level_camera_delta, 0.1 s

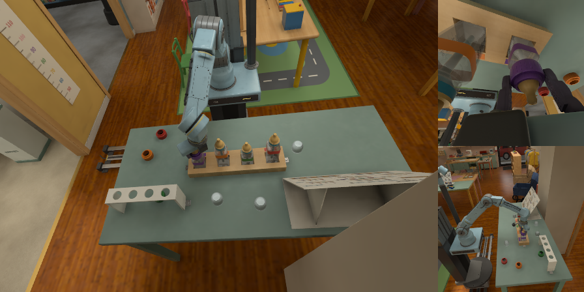R -163 683 455, -9 98 15, -87 0 -49, 49. Base. Camera 806, -11 82 56, 99 13 0

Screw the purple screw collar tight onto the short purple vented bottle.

R502503488500556500494 B500500500
